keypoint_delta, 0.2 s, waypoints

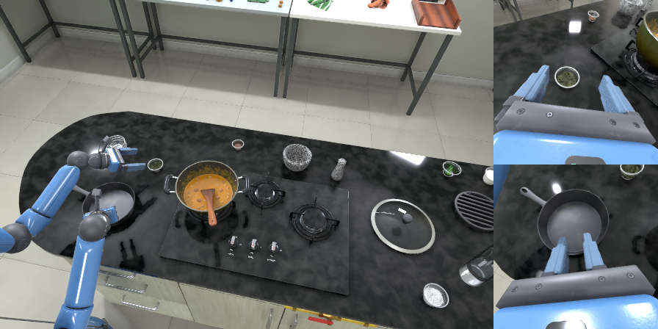R -491 993 604, -24 68 69, 94 0 33, 28. L -438 1004 861, 75 47 46, 52 0 -85, 86. Base. Camera 1959, 1 77 64, 100 -1 0

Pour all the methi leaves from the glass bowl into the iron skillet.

R500500501 L500501501500499499500499499 B526457528
